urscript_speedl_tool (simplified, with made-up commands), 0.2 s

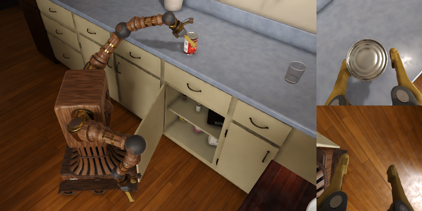R -142 1409 692, 31 95 -1, -1 0 -100, 100. L 197 790 1330, 65 73 19, 28 1 -96, 100. Camera 1787, 0 71 70, 100 -1 0

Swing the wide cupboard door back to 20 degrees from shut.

right: speedl(in_tool([0.000, 0.000, 0.000, 0.00, 0.00, 0.00]), a=5)
right: rq_move(0)
left: speedl(in_tool([-0.085, 0.004, -0.101, -0.03, -0.02, -0.03]), a=5)
left: rq_move(0)
